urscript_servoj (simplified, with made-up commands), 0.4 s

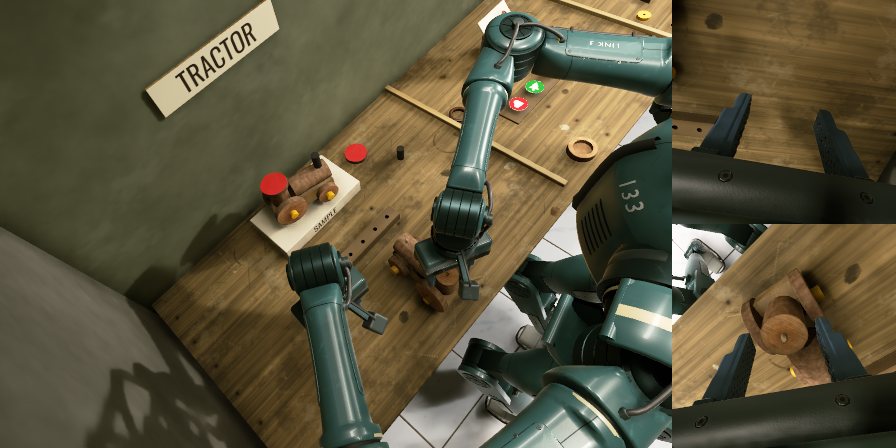R joints 95 -11 -94 94 -86 84 -38, 290 144 108, 0 0 -100, 60 80 0, 56. L joints 109 69 -108 115 -84 87 -151, 403 319 138, 1 0 -100, 26 96 0, 58. Torso joints 347. Base. Camera 203 434 827, 38 -33 -86, -82 -55 -16
right: servoj([1.6495, -0.1947, -1.6472, 1.6480, -1.4995, 1.4722, -0.6644])
right: rq_move(125)
left: servoj([1.9046, 1.2099, -1.8820, 1.9984, -1.4700, 1.5208, -2.6413])
left: rq_move(120)
set_torso([0.347])
set_base([0.000, 0.000, 0.0000])

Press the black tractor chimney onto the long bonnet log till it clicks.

right: servoj([1.6765, -0.0674, -1.6073, 1.6736, -1.4625, 1.5124, -0.7882])
left: servoj([1.9046, 1.2091, -1.8819, 1.9978, -1.4697, 1.5210, -2.6411])
